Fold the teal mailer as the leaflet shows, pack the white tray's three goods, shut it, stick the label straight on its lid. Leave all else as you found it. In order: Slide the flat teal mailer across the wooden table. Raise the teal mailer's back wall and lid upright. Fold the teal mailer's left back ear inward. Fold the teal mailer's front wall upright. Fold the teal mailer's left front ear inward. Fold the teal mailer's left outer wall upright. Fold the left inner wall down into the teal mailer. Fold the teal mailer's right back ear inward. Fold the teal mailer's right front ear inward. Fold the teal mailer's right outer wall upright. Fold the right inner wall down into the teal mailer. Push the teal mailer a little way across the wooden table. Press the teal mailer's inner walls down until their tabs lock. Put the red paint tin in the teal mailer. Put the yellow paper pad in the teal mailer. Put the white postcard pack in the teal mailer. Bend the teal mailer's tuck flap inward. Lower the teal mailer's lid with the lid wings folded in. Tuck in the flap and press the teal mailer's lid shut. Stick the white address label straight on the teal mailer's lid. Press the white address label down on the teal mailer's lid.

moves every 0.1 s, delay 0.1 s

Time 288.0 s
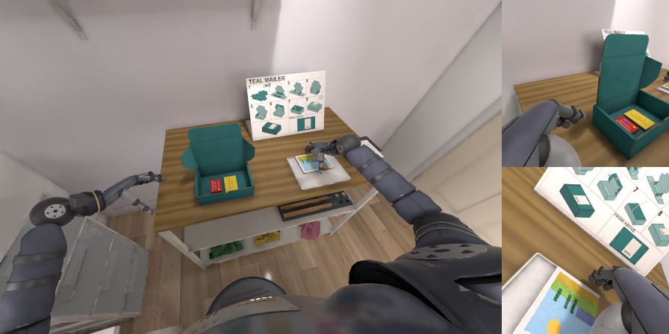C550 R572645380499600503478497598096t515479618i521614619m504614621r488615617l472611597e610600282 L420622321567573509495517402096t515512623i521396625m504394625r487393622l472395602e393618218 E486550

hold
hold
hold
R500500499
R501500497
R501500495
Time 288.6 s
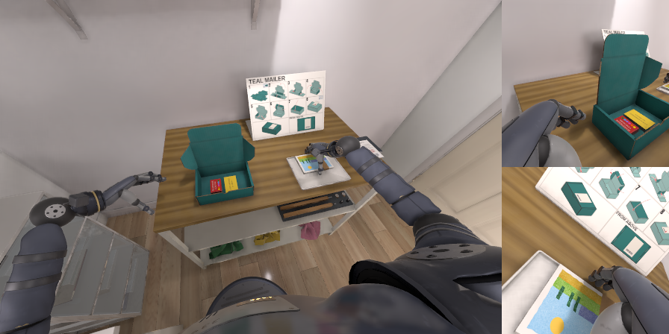C550 R572646379499600502478498598096t515479618i521614619m504614621r488615617l472611597e610601281 L420622321567573509495517402096t515512623i521396625m504394625r487393622l472395602e393618218 E486550

R501499493
R502500491
R503500490
R502500490
R502500492
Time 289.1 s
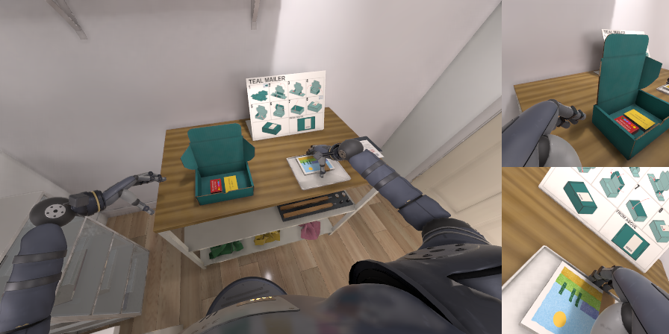C550 R573646375499600503478497598096t515479618i521614619m504615621r488615617l472611597e613600278 L420622321567573509495517402096t515512623i521396625m504394625r487393622l472395602e393618218 E486550

hold
hold
R500501500
R500502500
hold
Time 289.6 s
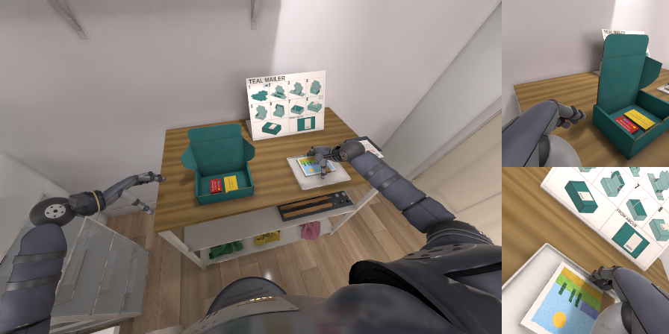C550 R573646373499600503478497598096t515479618i521614619m504615621r488615617l472611597e614599276 L420622321567573509495517402096t515512623i521396625m504394625r487393622l472395602e393618218 E486550

hold
hold
Rt500506503i500494503m500495503r500495503l500490506
hold
Rt500505503i500494503m500495503r500495503
Rt500503502i500502499m500495502r500495502l500495502
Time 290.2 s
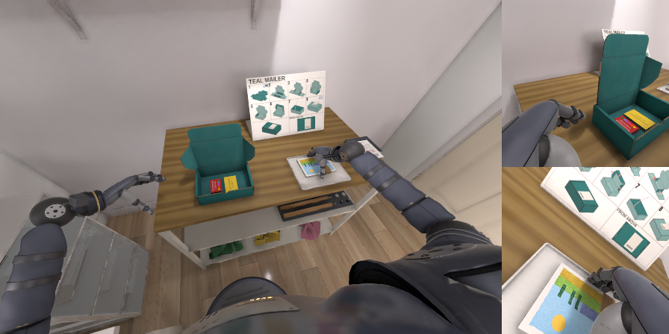C550 R573647373499600503478497598096t515484621i521610622m504611623r488611620l473600605e614599276 L420622321567573509495517402096t515512623i521396625m504394625r487393622l472395602e393618218 E486550

Rt500503502m500495502r500495502l499494503
Rt500506502m500495501r500495501l499495502
Rt500506502m500495501r500495500l499494502
Ri500497501m500499500r500499500l500510495
Rt500514504i500493503m500497501r500498501
